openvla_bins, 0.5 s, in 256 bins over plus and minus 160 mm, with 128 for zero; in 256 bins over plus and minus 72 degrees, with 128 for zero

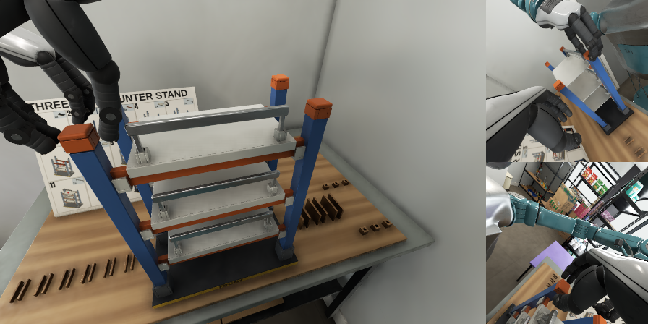R -148 -27 177, -4 78 62, -95 16 -26, 33, tips 15 23 124, 21 71 125, 4 71 125. L -267 -64 288, 2 79 61, -97 18 -19, 34, tips 15 -22 124, 21 -71 125, 4 -71 125. Base. Head -16 38. Camera 1280, 0 -79 -61

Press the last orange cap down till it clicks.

121 117 116 128 128 128 89 128 128 128 128 128 128 128 128 128 128 128 128 128 128 128 92 128 128 128 128 128 128 128 128 128 128 128 128 128 128
